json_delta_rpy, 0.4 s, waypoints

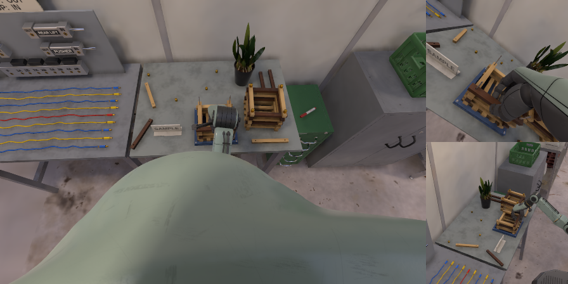R 522 -102 124, -7 3 -100, 99 -12 -7, 13, tips 21 43 148, 29 75 148, 4 75 147, -14 49 80. Base. Camera 91 -12 878, 43 -8 -90, -19 -98 0

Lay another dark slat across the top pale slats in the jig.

{"arm": {"position": {"x": -0.2, "y": 0.0, "z": 1.7}, "grip": 0.16, "thumb": {"thumb_x": -0.1, "thumb_y": -2.9, "thumb_z": 0.2}, "index": {"index_x": 0.0, "index_y": 2.3, "index_z": 0.2}, "middle": {"middle_x": 0.0, "middle_y": 2.8, "middle_z": 0.1}, "ring": {"ring_x": 0.0, "ring_y": 0.0, "ring_z": 0.1}}}
